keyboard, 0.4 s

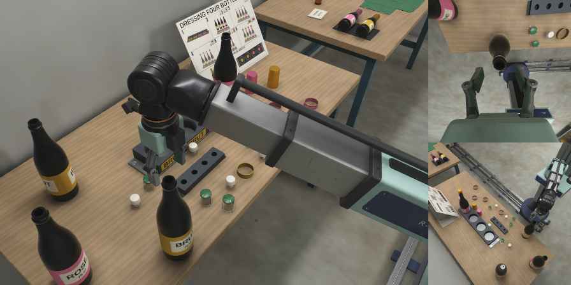R -100 585 517, 0 100 0, 64 0 77, 64. Camera 911, 0 70 71, 100 0 0

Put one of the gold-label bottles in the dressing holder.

> f48 e1
